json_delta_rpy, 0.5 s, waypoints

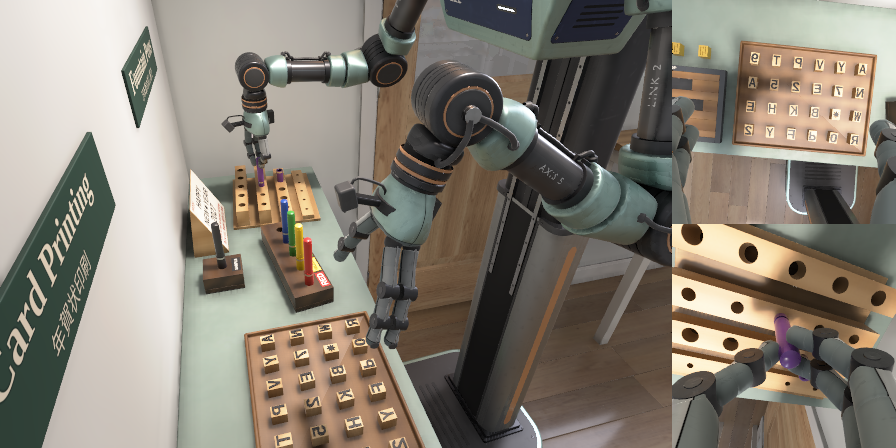R 430 -415 122, 0 -10 -99, 26 -96 10, 3, tips 0 -10 144, 12 10 146, -12 9 146. L 402 265 269, 37 0 -93, 0 -100 0, 126, tips 0 75 145, 12 -74 147, -12 -74 147. Base. Camera 546 626 625, -25 -79 -56, -96 30 0

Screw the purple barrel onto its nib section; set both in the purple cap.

{"right": {"position": {"x": 3.4, "y": -1.6, "z": -4.3}, "rotation": {"roll": 0.1, "pitch": -0.2, "yaw": -70.5}, "grip": 0.00, "thumb": {"thumb_x": 0.0, "thumb_y": 15.2, "thumb_z": -7.2}, "index": {"index_x": 0.0, "index_y": -12.6, "index_z": -5.5}, "middle": {"middle_x": 0.0, "middle_y": -14.1, "middle_z": -5.9}}, "left": {"position": {"x": 0.6, "y": -0.6, "z": -0.1}}, "base": {"forward": 0.0, "left": -0.1, "turn_left": 0.0}}
